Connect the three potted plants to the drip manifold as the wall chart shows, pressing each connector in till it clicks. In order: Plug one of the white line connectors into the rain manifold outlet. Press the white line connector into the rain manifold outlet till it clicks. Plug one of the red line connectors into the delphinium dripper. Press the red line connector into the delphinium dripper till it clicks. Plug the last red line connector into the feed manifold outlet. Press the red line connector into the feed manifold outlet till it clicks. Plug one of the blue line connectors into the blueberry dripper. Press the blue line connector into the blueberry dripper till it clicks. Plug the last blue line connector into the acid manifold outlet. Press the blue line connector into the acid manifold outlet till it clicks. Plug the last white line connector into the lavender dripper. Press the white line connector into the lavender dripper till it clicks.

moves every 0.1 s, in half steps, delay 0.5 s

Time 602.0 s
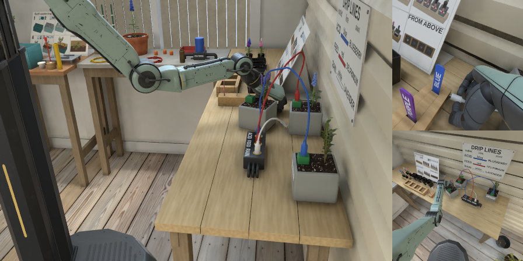C525 R564645592500596530600502495006t522537628i524573630m508553589r487548580e451590547

Rt501510496i502491495
R500494500t501510496i502491496m500500496r500500496
R500482500t500506498i500494498m500500496r500500497
R500470500t500503499i500496499m500500496r500500497
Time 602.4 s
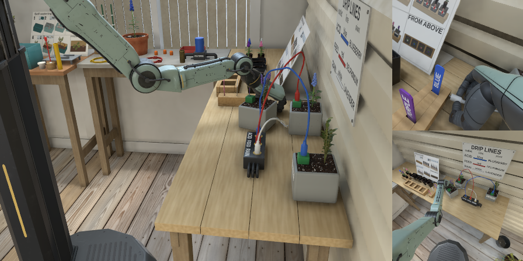C525 R564645592500596530600502495004t523539629i524570631m508553589r487548580e451590547

R500466500m500500496r500501497
R500478500m500500496r500501497
R500492500r500501497
Rm500500497r500501497
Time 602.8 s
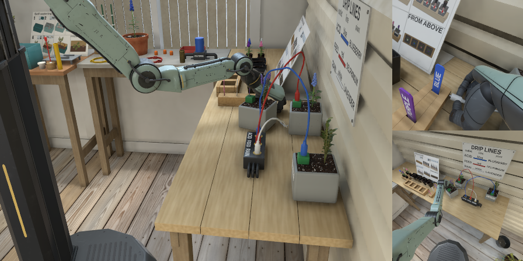C525 R564645592500596530600502495002t523540627i525569629m508553585r487548576e451590547

hold
R500498500499498498500m500501498r500501498
R500488500495494496500t501504498m500501498r500502498
R500476500492490493500t501506498i501494498
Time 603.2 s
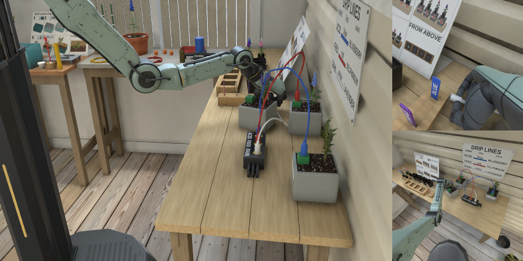C525 R564639592500596530600502495003t522540628i525570630m508553580r486549572e451590547

R502458496486480488500
R502438489478472484500
R504414482475470479500
R505400476472470476500i501494497
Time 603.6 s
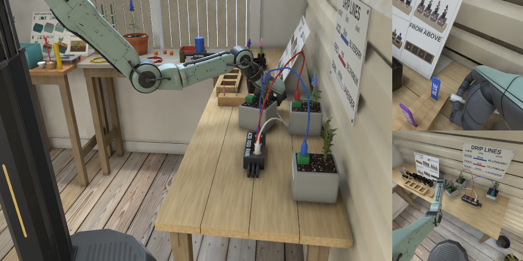C525 R564639592500596529600501496003t522540628i525570630m508553577r486550568e451590547

R504394468471472477500t500508497i501493496
R502394459472476478500t501509497i502492496
R498400447473480477500t501510496i502491495
R494404438472482476500t502511495i502490494
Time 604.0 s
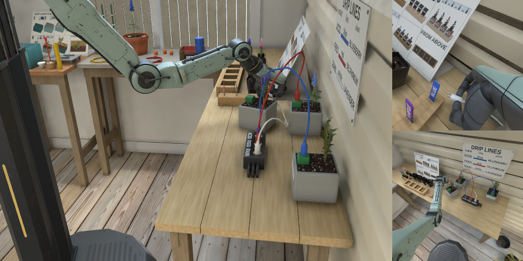C525 R565630590505598519599493510003t523540628i525569631m508554575r486552567e451590547

R488410429472486478500t501512495i501488494
R486414426472488478500
R485416425472490478500
R482418424473494480500t502512494i502489494
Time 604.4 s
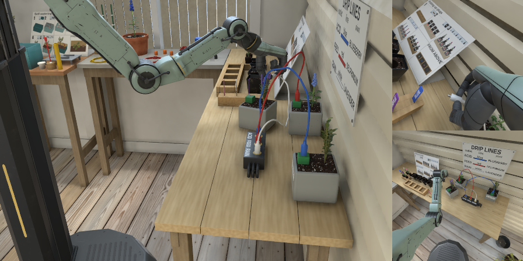C525 R566607582521598501592480534002t522540628i525569630m508554575r486552567e451590546

R471422422471498481500
R456432430471500481500
R430468462470502482500
R409510497469504485500
